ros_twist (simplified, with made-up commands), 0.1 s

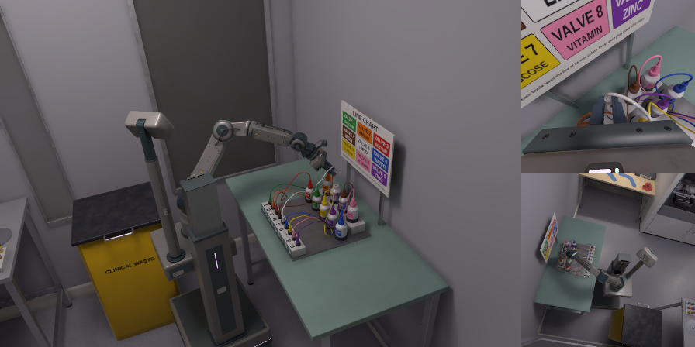R -201 -636 225, -43 -56 -71, -75 66 -7, 13. Base. Camera -1606 340 1295, 78 -33 -53, -44 -89 -9

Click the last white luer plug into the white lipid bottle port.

twist: {linear: {x: 0.001, y: -0.007, z: -0.077}, angular: {x: 0.12, y: 0.11, z: 0.21}}
gripper: {position: 0.000}
cmd_vel: {linear: {x: 0.000, y: 0.000}, angular: {z: 0.00}}
